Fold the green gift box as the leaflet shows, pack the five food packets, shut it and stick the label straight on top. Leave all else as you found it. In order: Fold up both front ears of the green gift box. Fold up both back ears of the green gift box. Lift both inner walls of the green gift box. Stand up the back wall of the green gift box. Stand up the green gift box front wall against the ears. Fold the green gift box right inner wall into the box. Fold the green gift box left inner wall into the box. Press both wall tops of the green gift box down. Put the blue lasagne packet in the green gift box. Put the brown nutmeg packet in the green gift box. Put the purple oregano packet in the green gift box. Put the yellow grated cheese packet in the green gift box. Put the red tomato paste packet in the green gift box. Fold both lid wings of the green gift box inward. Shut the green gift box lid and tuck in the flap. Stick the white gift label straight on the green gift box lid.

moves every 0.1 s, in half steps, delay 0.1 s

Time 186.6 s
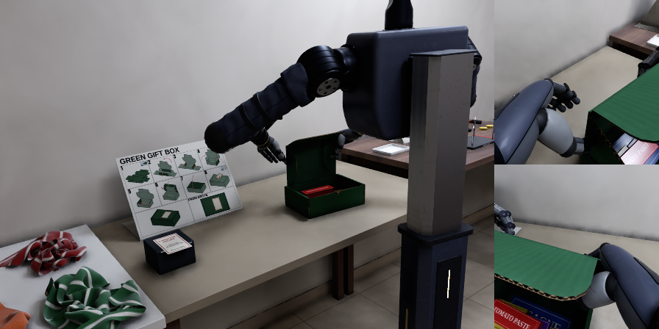C516 R577621679450582472451500587008t515538623i521559624m504562624r488559621l473561610e688566647 L530617663557582509515500401058t515490624i521417625m504416625r487416622l473414609e481568558

R506502499500486500500t500501500i500501500m500502500r500502500l500502500
R508500498500486500500t500502499i500499499m500501500r500501500l500501500
R508498498500486500500t500501499i500500499m500501500r500502500l500501500
R508498500500486500500t500501499m500501500l500501500
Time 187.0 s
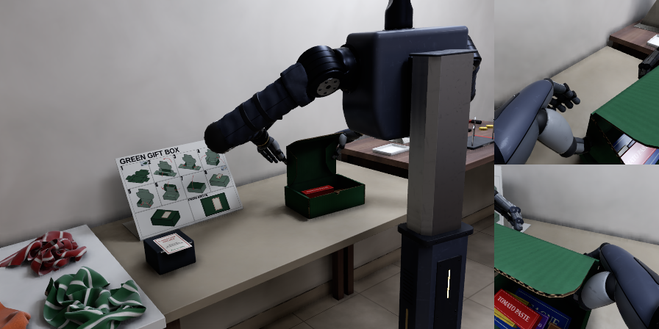C516 R578621678453582467442500581012t515536623i521563625m504563624r488560621l473562610e688561649 L530617663557582509515500401058t515490624i521417625m504416625r487416622l473414609e481568558

R509496502500486500500t500488501i500508500m500510501r500513500l500512500
R511496501500486500500t500489501i500507500m500505501r500507500l500506500
R511494503500488500500t500483500i500512500m500508501r500510500l500510500
R511494503500490500500t501490500i500503500m500501500r500502500l500503499e503488503
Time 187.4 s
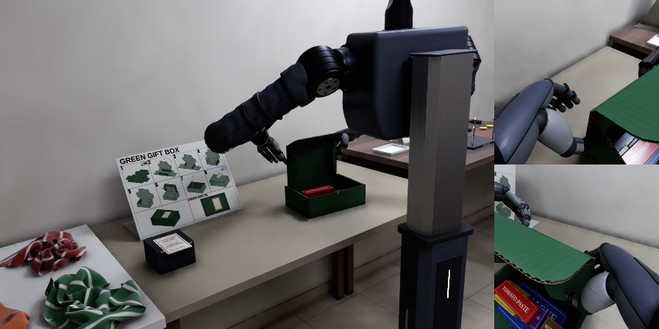C516 R580621679457582462434500575030t514525624i521570625m504570625r488569622l473570610e688558651 L530617663557582509515500401058t515490624i521417625m504416625r487416622l473414609e481568558

R512494505500492500500t501488500i500507501m500508500r500509500l500510499e505488503 L498500492
R515494509500494500500t501499500i500501500m500503500r500504500l500504500 L495500481
R516492508t500497500i500505500m500507500r500507500l500507500 L493500473
R515492511t500501500i500502500m500502500r500502500l500502500 L493498471
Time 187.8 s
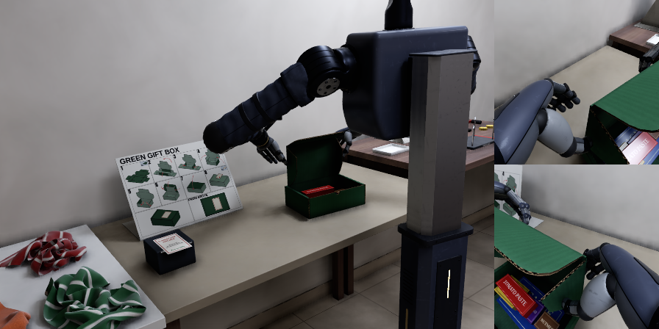C516 R583620680459582460430500571047t515515624i521577625m504576625r488577622l473579609e689556651 L529617660557582509515500401058t515490624i521417625m504416625r487416622l473414609e480567557

R517492512t500495500i500506500m500506500r500506500l500505500 L493498473
R524492513l500504500 L492500475
R531490515l500504500 L494500477
R532488515 L495498481e490486486
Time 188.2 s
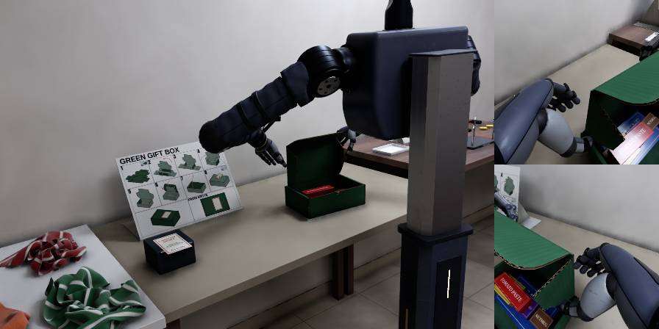C516 R588618683459582460430500571057t515511624i521583625m504582625r488583622l473585609e692555650 L527617654557582509515500401058t515490624i521417625m504416625r487416622l473414609e478566551

R523490511 L497498488500502500500
L499500496
R500500502
hold
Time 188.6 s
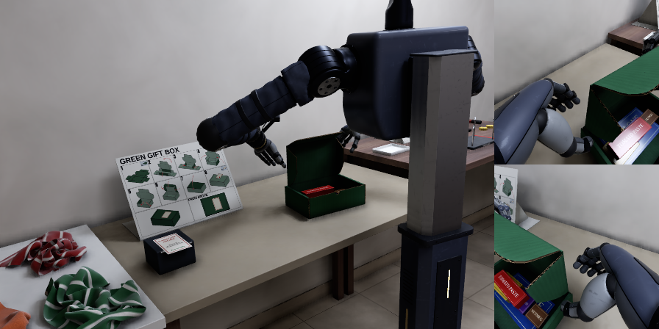C516 R592616685459582460430500571058t515510624i521583625m504583625r488583622l473586609e695554649 L527617652557582508514500401058t515490624i521417625m504416625r487416622l473414609e477564549

Ri500501500m500501500r500501500
R505498495504510499500t500497500i500503500m500503500r500503500l500502500
R512496489508524498500t500500501i500500501m500501500r500501500l500501500
R510490483508528500500t500495500i500505500m500505500r500505500l500504499
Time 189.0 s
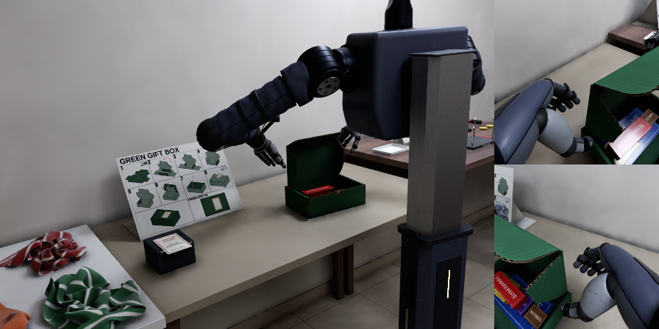C516 R592616684458583464434499575061t515509624i521585625m504585625r488585622l473588609e696553649 L527617652557582508514500401058t515490624i521417625m504416625r487416622l473414609e477564549

R504488476507526502500t500496500i500504500r500504500
R503490477507526502500t500497500i500503500m500503500
R499486480509530502500t500496500i500504500m500504500r500504500l500503499
R497484478510532500500t500497500i500502500m500502500r500502500
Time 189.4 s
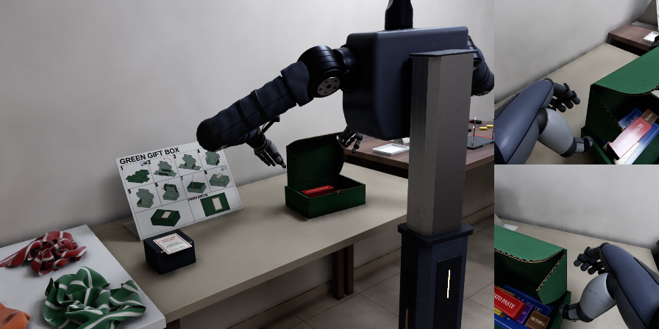C516 R593614680451584478451494587069t515505624i521589625m504589625r487589622l473591608e702553644 L527617652557582508514500401058t515490624i521417625m504416625r487416622l473414609e477564549

R493486479511534501500t500495500i500505500m500505500r500505500l500503499
R487488481509536504500t500497500i500502500m500503500r500502500
R479490482509534504500t500494500i500505500m500505500r500505500l500504498
R471492484507530504500t500497500i500503500m500503500r500503500l500503499
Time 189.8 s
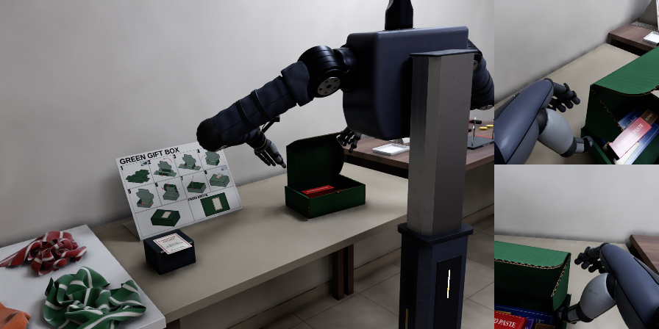C516 R591611676446584498475486596078t515500624i521593626m504594625r487594622l473595607e703564637 L527617652557582508514500401058t515490624i521417625m504416625r487416622l473414609e477564549

R469496493503526503500t500497500i500504500m500504500r500504500l500503499
R472498505500520502500m500502500
R479500524500512502500
R488502536
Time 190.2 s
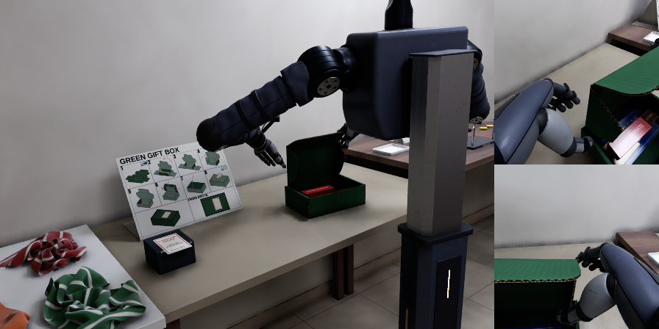C516 R585610676445583509492484598087t515496624i521598626m504598625r487598622l473598606e695575635 L527617652557582508514500401058t515490624i521417625m504416625r487416622l473414609e477564549

R505502530
R522502513 L501500496t500495500i500504500m500503500r500503500l500503500
R526500504 L502506467499508511500t500494500i500505500m500505500r500505500l500504500
R520500499 L506512431499516521500i500505500r500505500l500504500
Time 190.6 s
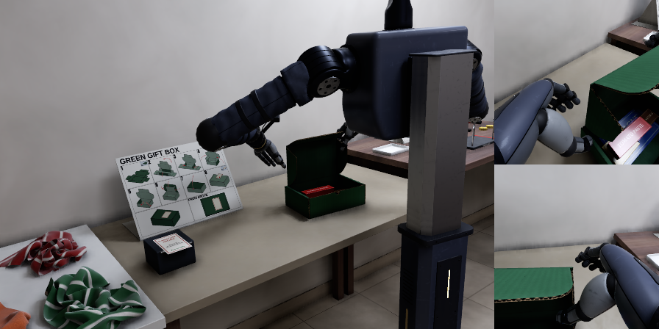C516 R587610682445583510493484598087t515496624i521598626m504598625r487598622l473597606e694574636 L527617651556582508513500401054t515488624i521419625m504418625r487418622l473416609e477564549

R516500496500496498500 L511518403500524527500t500499500i500501500m501500500l500504500
R510498491500492498500 L518526390500530533500t500494500i500503500m500501500r500502500
R511496485500490498500 L534532403504538534500t500499500i500501500m500502500
R514494482499486496500t500502500i500497500m500498500r500498500l499499500 L553536423508544531500t500496500i500503500m500502500
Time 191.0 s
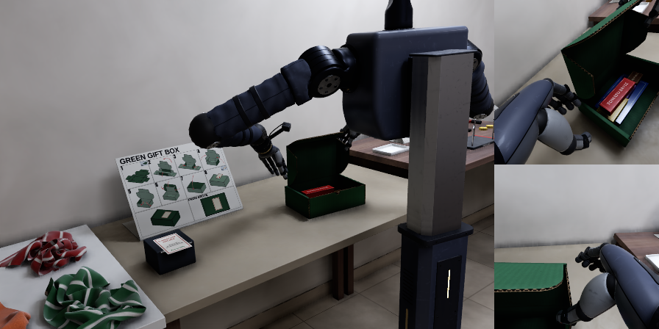C516 R590610680446584507488484598087t515496624i521598626m504598625r487598622l473597606e699571635 L530623627534594499489502401044t515482624i521423625m504421625r487422622l473421609e474558536

R518488491495480497500t500505501i500498500m500499500 L570542442509548529500t500501500i500499500m500502500
R524478506493476498500t500503500m500498500l500498501 L581546453513552528500i500499500
R526456512495484497500t500510500i500492500m500490500r500491500l500492502 L586548456513554528500i500499500
R522432513497494497500t500510500i500489500m500488500r500489500l500487502 L586548456513554528500
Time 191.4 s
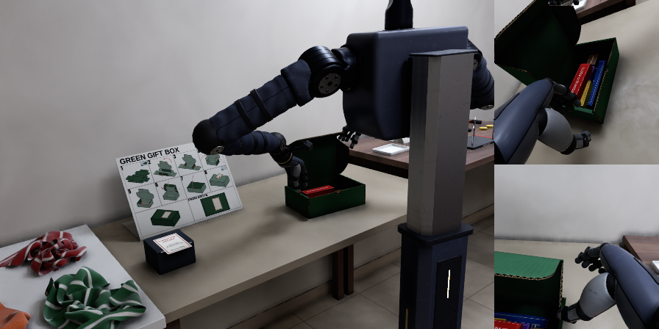C516 R595606679447585497475488596080t515500625i521595626m504595625r487596622l473593608e704564636 L544632617514599498456505410044t515483624i521423625m504423625r487423622l473421609e476562536

R504422509495494489500t500511500i500489500m500488500r500489500l500493501e501448529 L587548462512552524500
R481426507493488479500t500510500i500489500m500490500r500489500l500496500 L588548472512546522500
R453440503490482467500t500506500i500497500m500498500r500494500l499500500 L590548496510534516500
R433458496487478462500t500499500i500499500m500498500r500498500l500499500 L594548520507522511500e560568561
